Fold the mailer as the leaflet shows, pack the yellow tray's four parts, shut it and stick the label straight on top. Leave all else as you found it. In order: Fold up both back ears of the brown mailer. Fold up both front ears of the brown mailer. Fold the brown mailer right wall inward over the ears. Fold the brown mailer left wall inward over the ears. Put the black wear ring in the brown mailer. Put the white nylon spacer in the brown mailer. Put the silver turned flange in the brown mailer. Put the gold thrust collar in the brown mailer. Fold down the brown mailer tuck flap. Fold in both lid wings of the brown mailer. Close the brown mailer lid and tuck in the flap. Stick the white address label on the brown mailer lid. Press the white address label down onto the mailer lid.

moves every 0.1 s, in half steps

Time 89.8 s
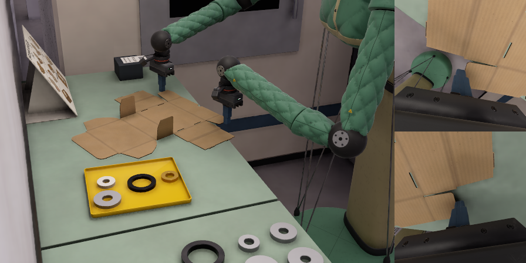C527 R464709754499600501433499574000e555627838 L529709681500600499433501574000e616678593

R512462485 L493460513
R518458480 L487458517
R522458477 L482458520
R528462472 L477460527
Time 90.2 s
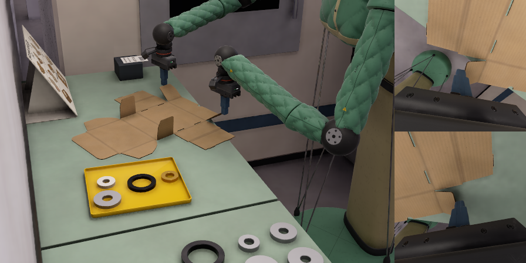C527 R467700751499600501433499574000e555625839 L526700684500600499433501574000e612678596

R529468466 L474464530
R532474463 L471472534
R535482460498500500500 L468480535
R538490458 L466486537
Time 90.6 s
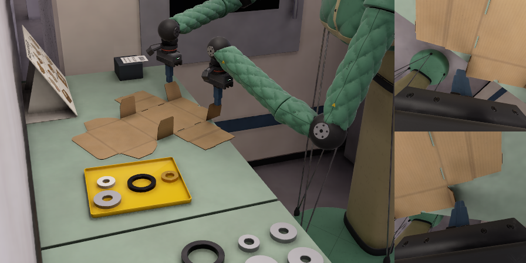C527 R473694744499600500433499574000e555625839 L519695692500600500433500574000e604677604

R538500458 L468494537e458490537
R537514460 L471506534
R534528463 L474520530
R528542470 L478532527
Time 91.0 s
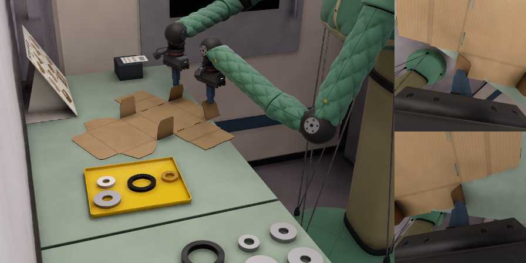C527 R480698736500600500433500574000e555628837 L513698699500600500433500574000e598676610

R523546473 L479534526
R522538477 L482536520
R520532480 L487534517
R517530484e496514484 L493532513
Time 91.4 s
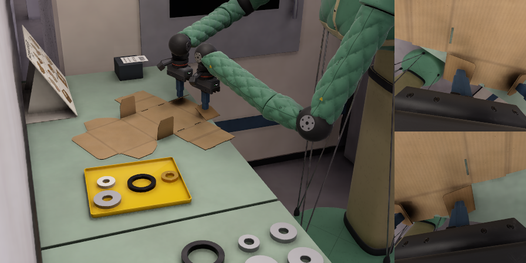C527 R484707732500600500433500574000e557633834 L508707704500600500433500574000e596676615

R511528488 L494528507
R506520493 L498520501
R503512497 L500512500
R502504499
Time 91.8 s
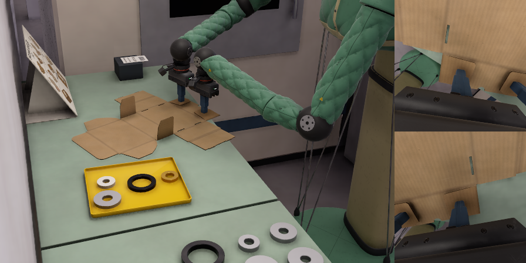C527 R485710731499600500433500574000e557635832 L508710704500600500433500574000e596677616

hold
hold
R497472505 L508474492e489494495
R488442515 L517444484e489492485
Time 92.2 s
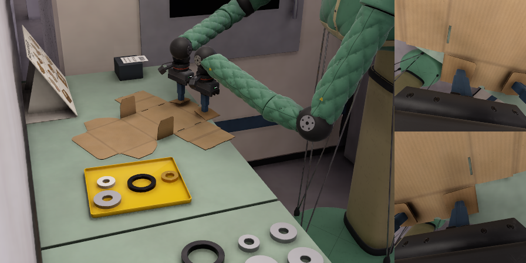C527 R484707732499600500433500574000e556634833 L509707703500600500433500574000e596677616

R474426530 L529430466
R465438540 L543440453
R455462553 L552462443
R456486559 L549484438500506500515
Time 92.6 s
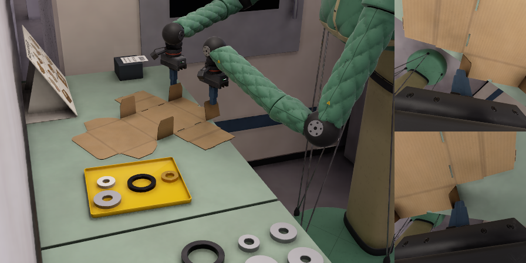C527 R475697742499600500433500574000e555627838 L517697693499600500433499574000e600677607

R484500554 L514494444500528502500
R521506538 L472488456499550504529
R539510533 L451486465499562504500
R540508529 L448490470501564504515e434450444
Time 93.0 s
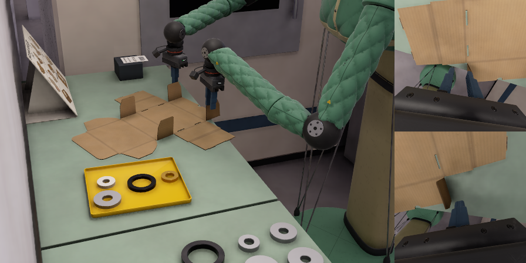C527 R479699750500600500433500574000e560624844 L512695685497600500465498594039e597672594

R535506524 L447498482502566507500
R533506515 L445506496502566507515
R527504507 L448512509500564506500
R520504501 L446516517500564506515
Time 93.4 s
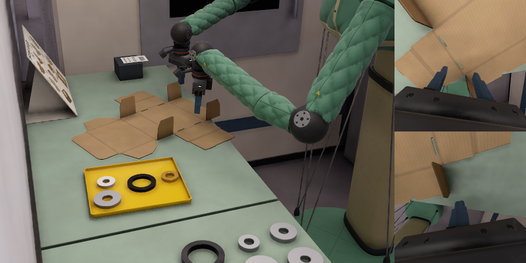C527 R484700753499600500433500574000e564622849 L500698684493600504513497599070e584662586

R514504493 L445520521502564507500
R512506487 L445522521502564507514
R508504484 L447520520500564506500
R508504484 L450520518500560506507
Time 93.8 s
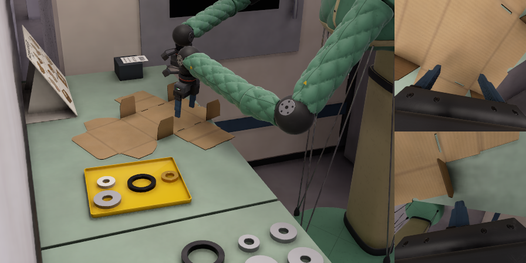C527 R486702751499600500433500574000e565624848 L487703689492599508558498582095e573655586

R509502482 L459524514502550507500
R508502484 L473526510501534504500
R505500489 L486530505501518502500
L496528501501506502500
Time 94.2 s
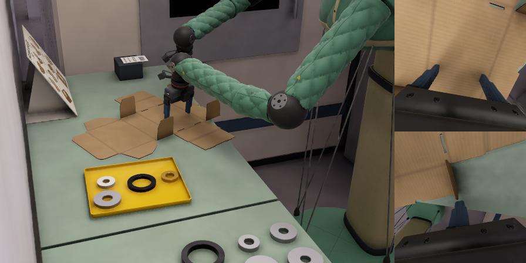C527 R487703749499600500433500574000e564625847 L482710691491599511574499567095e568651588

L502520500
L502504499
L502496499500500500500
L502496499
hold
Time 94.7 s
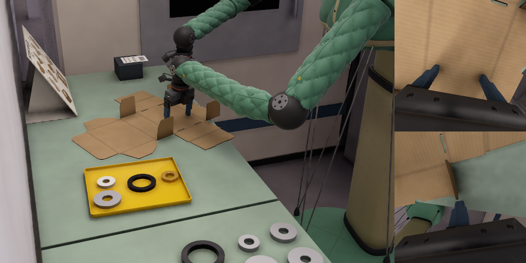C527 R487703749499600500433500574000e564625847 L482711691491599511574500567095e569652589

R500496494 L502502499e492494508
R496496491 L502506499
R492494490 L502508499
R490490489 L502512499
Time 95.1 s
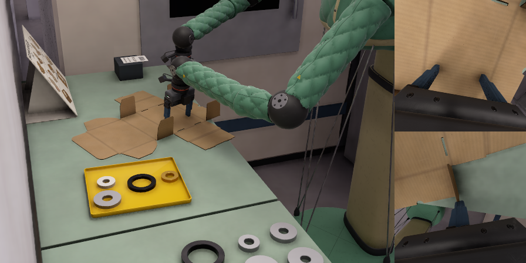C527 R486703747499600500433500574000e563626845 L482712691491599510574500567095e569651589

R490482489 L502518499
R489474487 L502522499
R482470481
R477468476
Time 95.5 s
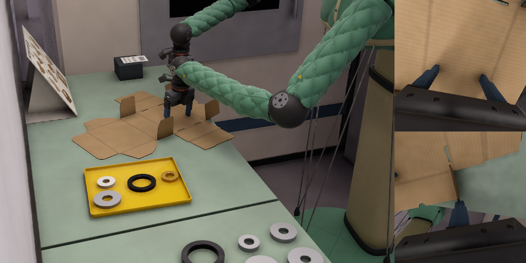C527 R484698745500600500433500574000e560626843 L482712691491599510574500567095e568651589

R474470473
R469472469
R466476464
R464482462
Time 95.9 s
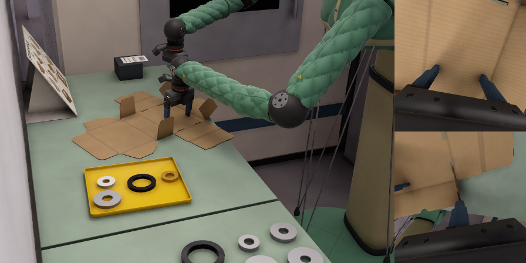C527 R478693739500600500433500574000e555626838 L482712691491599510574500567095e568651589

R462490463
R462496461
R466504464e465510458
R469510467
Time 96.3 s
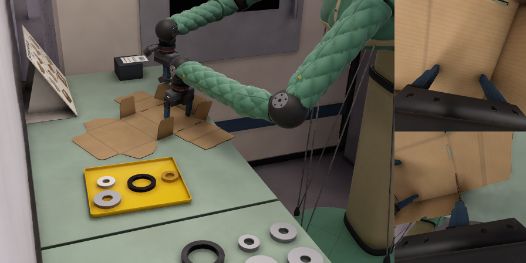C527 R470692732500600500433500574000e548628830 L482712691491599510574500567095e568651589

R474514473
R481516479
R491514487
hold
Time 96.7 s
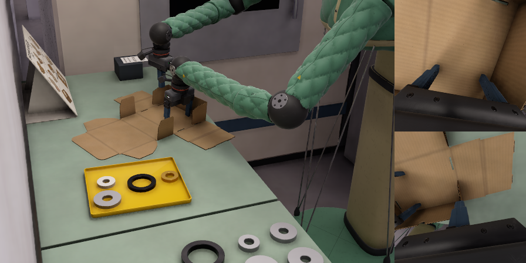C527 R465693728499600500433500574000e545630825 L482712691491599510574500567095e568652589

hold
hold
R480482480
R455460459
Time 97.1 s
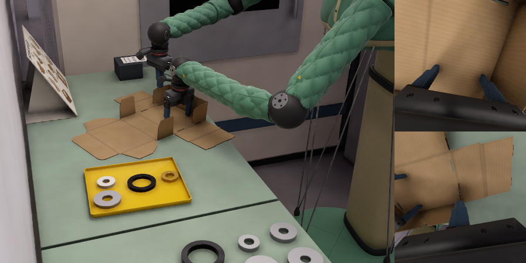C527 R462691725499600500433500574000e544630824 L482712691491599510574500567095e568652589

R436456442
R435476438
R431488433
R427494432
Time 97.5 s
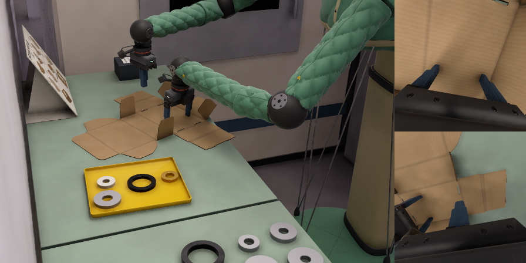C527 R447687712500600500433500574000e533629808 L482712691491599510574500567095e568652589

R427496432
R429496432
R429498432e448480398
R428500434
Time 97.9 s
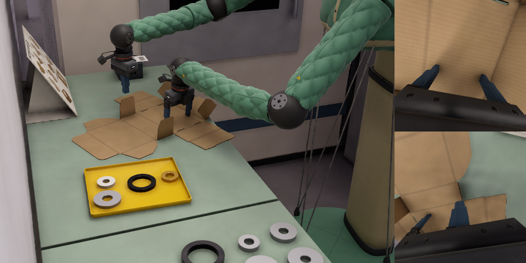C527 R431687697500600500433500574000e522627788 L482712691491599510574500567095e568652589

R438508445
R455518459
R476534479
R495548497500498502500
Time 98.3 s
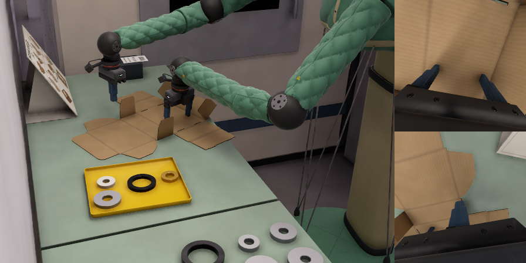C527 R423693690500600500433500574000e518625774 L482712691491599510574500567095e568652589

R506560510
R510558511
R510536509
hold
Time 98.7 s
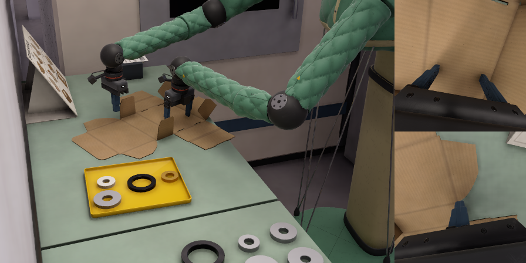C527 R424703691500600500432500574000e520629773 L482712691491599510574500567095e568652589

hold
hold
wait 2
R500500500
hold
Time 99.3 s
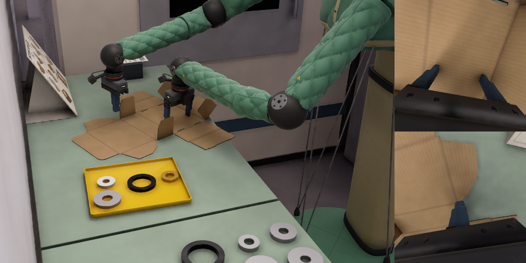C527 R424703692500600500432500574000e520629773 L482712691491599510574500567095e568652589

R502498500
hold
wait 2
R509494506
R515488512500500502500
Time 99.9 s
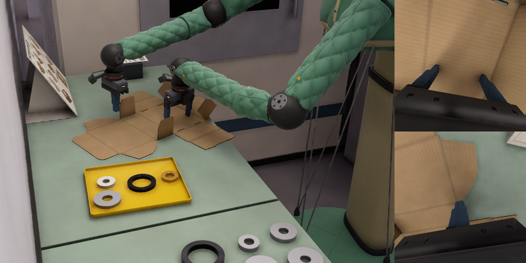C527 R424703692500600500432500574000e520629774 L482712691491599510574500567095e568652589

R515482514497500505500
R515478512494500507500
R519472515492500506500
R522470518492500506500
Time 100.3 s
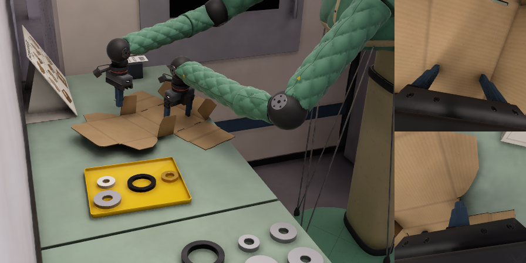C527 R427698694495600495432500574000e523631782 L482712691491599510574500567095e568652589

R527472523492500508500e517502548
R532476527492500508500
R537480532491500510500
R539486533491500510500
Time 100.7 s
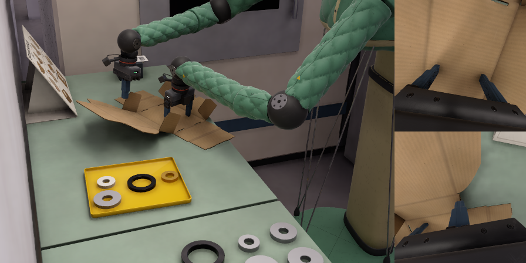C527 R432692699487598488432499573000e529631796 L482712691491599510574500567095e568652589

R541492533491502510500
R539496533489500510500
R539504533489500510500
R538508530492500508500
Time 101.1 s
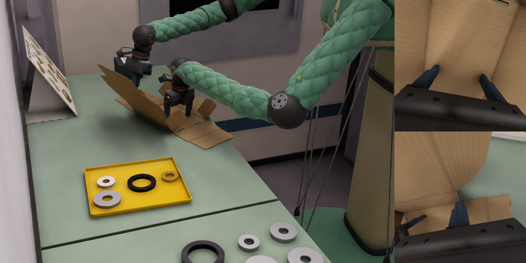C527 R440690706478596481433499574000e538634810 L482712691491599510574500567095e568652589

R533514525492500508500
R527516522492500508500
R523516516495500505500
R516516510497500503500
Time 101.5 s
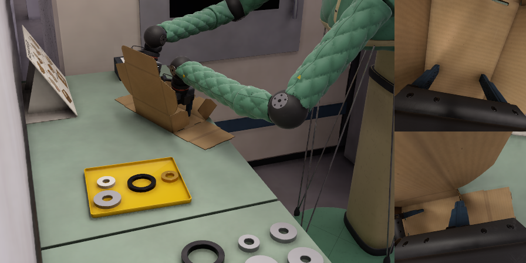C527 R446692711472593475432500574000e545635819 L482712691491599510574500567095e568652589

R511516505498500501500
R504516501
R500514498
R499514496500500500500
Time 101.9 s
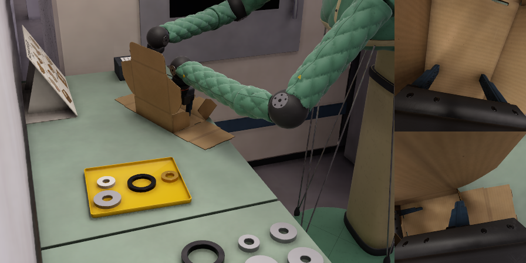C527 R447693712472592474433500574000e547636820 L482712691491599510574500567095e568651589

hold
hold
L510482501500500500500
L518442503499500498500
